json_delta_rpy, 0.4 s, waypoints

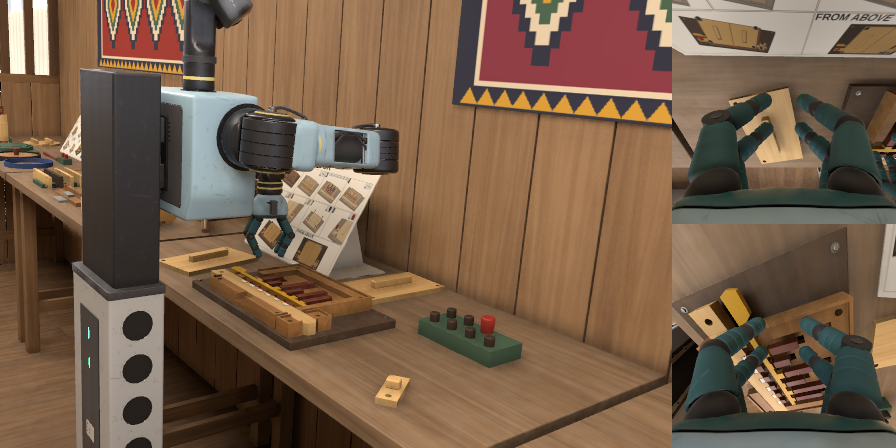R 279 85 892, 0 -5 -100, 95 -33 1, 35, tips 18 -27 132, 19 25 131, -19 25 131, -19 -27 132. L 383 298 935, 0 0 -100, -1 -100 0, 25, tips 19 21 131, 19 -21 131, -19 -20 131, -19 21 132. Base. Camera -548 -1253 1313, 59 78 -22, 80 -59 6

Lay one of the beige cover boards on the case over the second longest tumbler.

{"right": {"position": {"x": 111.0, "y": -60.6, "z": 4.2}, "rotation": {"roll": 1.1, "pitch": -0.5, "yaw": -31.5}, "grip": 0.30, "thumb": {"thumb_x": 0.0, "thumb_y": 2.0, "thumb_z": -0.7}, "index": {"index_x": 0.0, "index_y": -0.1, "index_z": 0.0}, "middle": {"middle_x": 0.0, "middle_y": -0.6, "middle_z": 0.0}, "ring": {"ring_x": 0.0, "ring_y": 1.5, "ring_z": 0.0}}, "left": {"position": {"x": -0.3, "y": -0.2, "z": 0.2}, "rotation": {"roll": 0.1, "pitch": 0.0, "yaw": 0.0}, "thumb": {"thumb_x": 0.0, "thumb_y": 0.2, "thumb_z": 0.1}, "index": {"index_x": 0.0, "index_y": 0.1, "index_z": 0.1}, "middle": {"middle_x": 0.0, "middle_y": -0.1, "middle_z": 0.0}, "ring": {"ring_x": 0.0, "ring_y": -0.1, "ring_z": 0.0}}, "base": {"forward": 0.0, "left": -0.1, "turn_left": 0.0}}
